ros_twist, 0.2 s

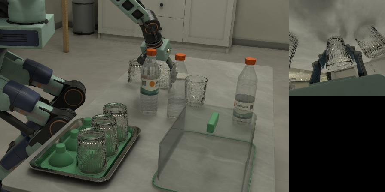R 547 -8 514, 28 48 -83, -86 50 0, 73. Base. Camera 384 -1471 1005, 6 93 -37, 100 -5 4

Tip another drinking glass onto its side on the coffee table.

twist: {linear: {x: -0.016, y: -0.010, z: 0.058}, angular: {x: -0.61, y: 0.37, z: -0.09}}
gripper: {position: 0.064}
cmd_vel: {linear: {x: 0.000, y: 0.000}, angular: {z: 0.00}}
